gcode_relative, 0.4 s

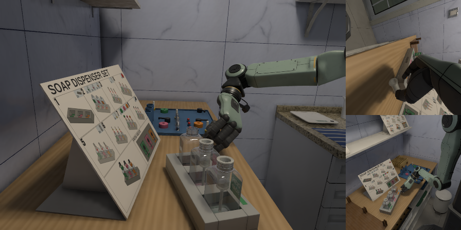R 447 105 53, 53 37 -76, -57 82 1, 24, tips 19 26 149, 19 86 150, 8 52 90, -13 48 80. Base. Camera 295 766 341, 36 -89 -28, -92 -39 4

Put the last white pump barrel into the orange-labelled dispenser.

G91 G1 X1.7 Y1.1 Z-23.5 A0.0 B0.0 C0.0 S24.2
